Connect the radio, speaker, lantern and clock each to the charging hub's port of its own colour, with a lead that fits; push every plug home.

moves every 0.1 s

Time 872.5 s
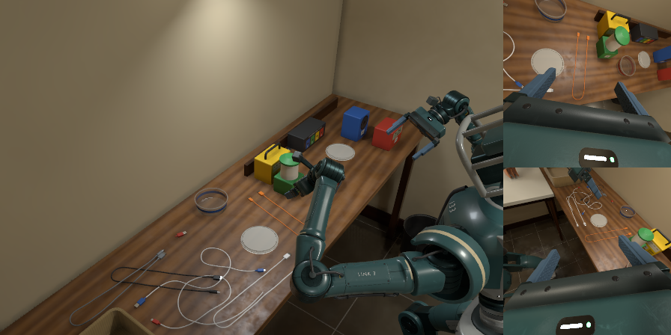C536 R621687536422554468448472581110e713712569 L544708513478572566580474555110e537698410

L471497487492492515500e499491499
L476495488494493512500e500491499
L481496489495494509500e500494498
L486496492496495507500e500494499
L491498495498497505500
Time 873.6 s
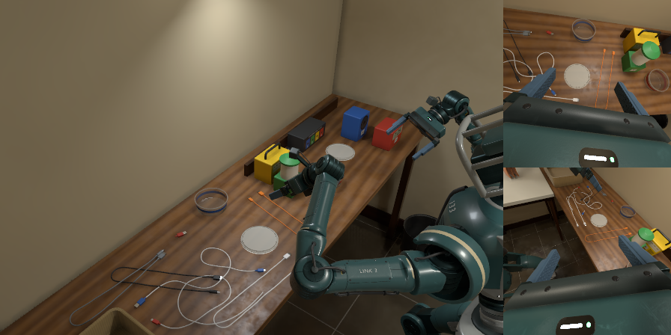C536 R621687536422554468448473581110e713712570 L530705506453571553574500567110e537694410

B501498501
B503495503
B505491506
B507488508
B508486509
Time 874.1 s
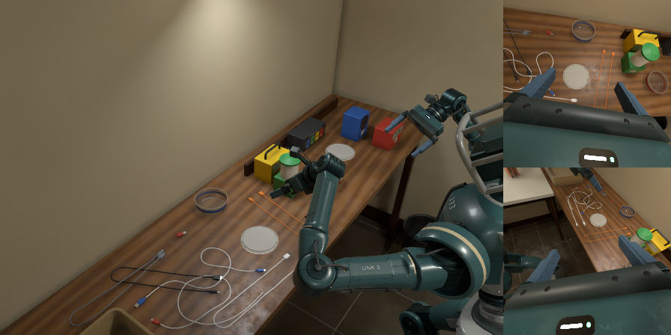C536 R620687539423554466446473580110e712712574 L530705508452571552573500568110e539694411

B510483510
B512480512
B513478515
B514476516
B516473517
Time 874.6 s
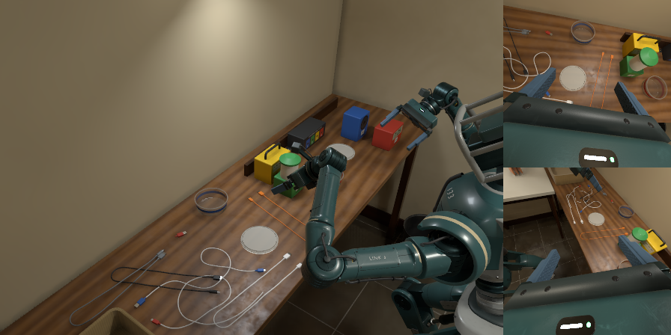C536 R619687550425554463442473577110e709712588 L531705514449571549569499572110e544694417

B518471519
B519469520
B520467521
B520466522
B521465523
